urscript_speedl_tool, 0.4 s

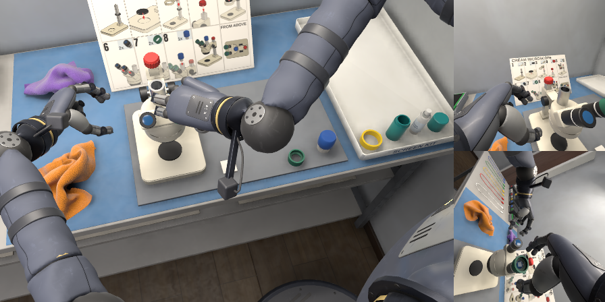R -65 575 423, -13 81 57, -94 -29 19, 60, tips 15 10 124, 23 84 126, 6 84 125, -10 40 66, -21 39 60. L -234 636 469, 57 75 34, 25 24 -94, 56, tips 15 -11 124, 24 -82 126, 6 -83 126, -10 -40 66, -21 -39 60. Base. Camera 1671, 2 86 52, 100 -2 0

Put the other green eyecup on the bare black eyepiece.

speedl(in_tool([-0.061, -0.193, -0.013, 0.16, 0.54, 0.04]), a=5) # right
rq_move(96) # right
set_thumb([0.000, 0.000, 0.000]) # right
set_index([0.000, 0.000, 0.000]) # right
set_middle([0.000, 0.000, 0.000]) # right
set_ring([0.000, 0.000, 0.000]) # right
set_little([0.000, 0.000, 0.000]) # right
speedl(in_tool([0.000, 0.000, 0.000, 0.00, 0.00, 0.00]), a=5) # left
rq_move(105) # left
set_thumb([0.000, 0.000, 0.000]) # left
set_index([0.000, 0.000, 0.000]) # left
set_middle([0.000, 0.000, 0.000]) # left
set_ring([0.000, 0.000, 0.000]) # left
set_little([0.000, 0.000, 0.000]) # left
set_base([0.000, 0.000, 0.000])
